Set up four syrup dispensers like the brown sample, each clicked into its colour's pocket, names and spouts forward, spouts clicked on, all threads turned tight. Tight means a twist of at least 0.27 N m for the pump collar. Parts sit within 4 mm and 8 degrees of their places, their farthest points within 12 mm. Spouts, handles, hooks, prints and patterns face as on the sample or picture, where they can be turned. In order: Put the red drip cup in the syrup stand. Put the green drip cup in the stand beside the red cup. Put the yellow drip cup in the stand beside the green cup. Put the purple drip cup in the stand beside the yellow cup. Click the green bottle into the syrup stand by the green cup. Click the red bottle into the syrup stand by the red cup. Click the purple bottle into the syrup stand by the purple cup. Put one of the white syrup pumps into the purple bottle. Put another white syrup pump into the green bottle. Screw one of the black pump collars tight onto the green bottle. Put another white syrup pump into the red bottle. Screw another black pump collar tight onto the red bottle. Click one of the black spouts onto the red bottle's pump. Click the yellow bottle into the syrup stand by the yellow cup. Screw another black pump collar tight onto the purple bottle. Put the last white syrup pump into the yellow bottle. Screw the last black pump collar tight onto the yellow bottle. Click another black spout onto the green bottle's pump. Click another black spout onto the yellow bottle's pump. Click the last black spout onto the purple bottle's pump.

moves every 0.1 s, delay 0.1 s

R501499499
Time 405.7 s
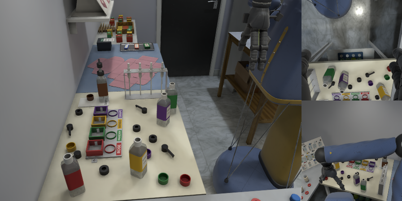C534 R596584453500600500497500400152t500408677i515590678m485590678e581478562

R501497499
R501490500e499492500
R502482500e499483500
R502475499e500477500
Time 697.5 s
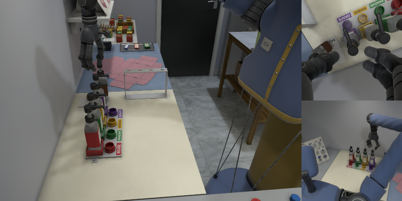C534 R442599481499600499464499407048t500464677i515534678m485534678e514491564

R532450501501500499500i500501500
R543470502e520479513
R535497502e514485508
R520516501e503497503
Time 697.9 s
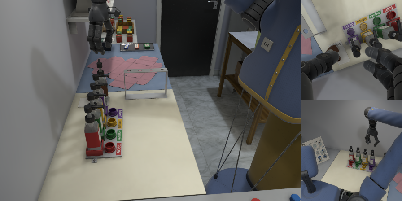C534 R456586482498600500464499407049t500464677i515535678m485535678e523480568

R508518499
R502507499
hold
hold
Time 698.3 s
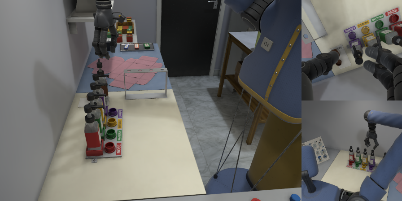C534 R457591482500600500464500407049t500464677i515535678m485535678e523481569

hold
hold
hold
hold
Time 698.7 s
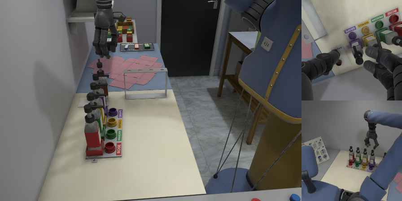C534 R457590482500600500464500407049t500464677i515535678m485535678e523481569

hold
hold
hold
hold
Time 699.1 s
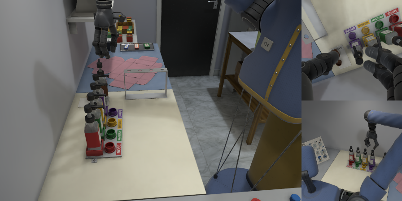C534 R457590482500600500464500407049t500464677i515535678m485535678e523481569

hold
hold
hold
hold
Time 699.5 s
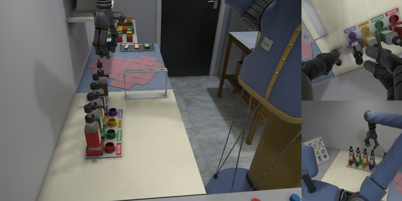C534 R457590482500600500464500407049t500464677i515535678m485535678e523481569

done
